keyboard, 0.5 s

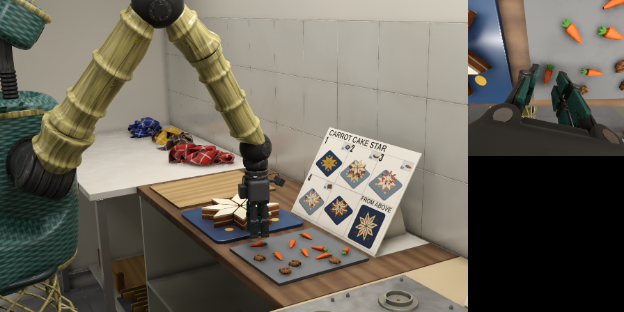R 43 615 1589, 0 100 1, 17 1 -99, 34. Base. Camera 677, -1 25 97, 100 4 0

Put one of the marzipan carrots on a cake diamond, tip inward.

> a1 f6 s4 q1
